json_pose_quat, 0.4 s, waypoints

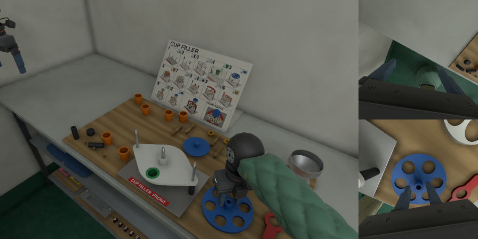R 581 -485 50, 0 1 -100, 49 -87 0, 38. L 714 403 238, 0 0 -100, 0 -100 0, 110. Base. Camera 167 -450 647, 75 24 -62, 33 -94 4
{"right": {"position": [0.581, -0.485, 0.050], "rotation": [0.002, -0.967, -0.253, -0.001], "gripper": 0.038}, "left": {"position": [0.714, 0.403, 0.238], "rotation": [0.000, -1.000, 0.000, 0.001], "gripper": 0.110}, "base": [0.000, 0.000, 0.000]}

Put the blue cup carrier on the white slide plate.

{"right": {"position": [0.580, -0.486, 0.034]}}
